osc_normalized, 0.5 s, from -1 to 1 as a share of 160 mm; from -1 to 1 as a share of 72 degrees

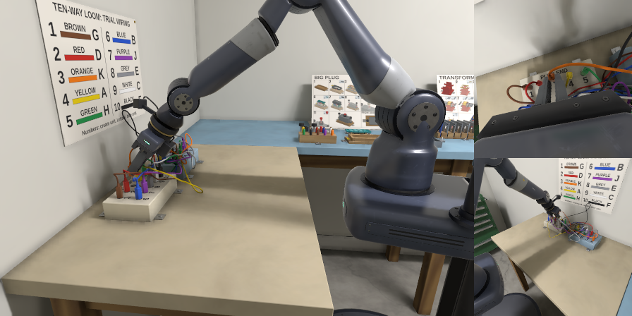R 672 213 93, 60 14 -79, 22 -98 0, 11. Base. Camera 193 771 349, 33 -89 -32, -94 -35 -1

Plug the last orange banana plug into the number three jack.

[0.002, -0.008, 0.000, -0.002, -0.007, 0.000, 1.00, 0.000, 0.000, 0.000]
